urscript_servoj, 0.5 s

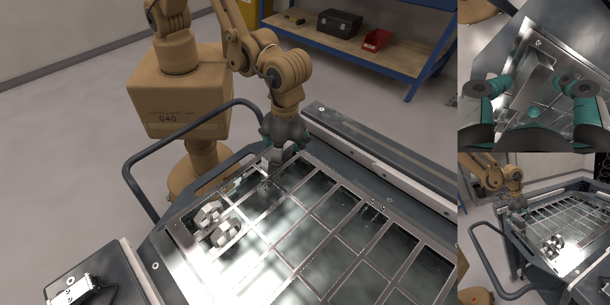R joints -42 38 140 0 86 -3, 442 369 968, 5 4 -100, 70 71 7, 65, tips 0 -46 119, 36 21 118, -36 21 119. Torso joints 161. Camera 866 305 1446, -64 -12 -76, -10 99 -7
servoj([-0.7329, 0.6603, 2.4489, -0.0073, 1.5040, -0.0547])
rq_move(130)
set_thumb([0.000, -0.046, 0.119])
set_index([0.036, 0.021, 0.118])
set_middle([-0.036, 0.021, 0.119])
set_torso([0.161])

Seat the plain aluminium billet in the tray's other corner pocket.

servoj([-0.7335, 0.4861, 2.2203, -0.0075, 1.5033, -0.0540])
rq_move(107)
set_thumb([0.000, -0.050, 0.120])
set_index([0.043, 0.025, 0.119])
set_middle([-0.043, 0.025, 0.120])
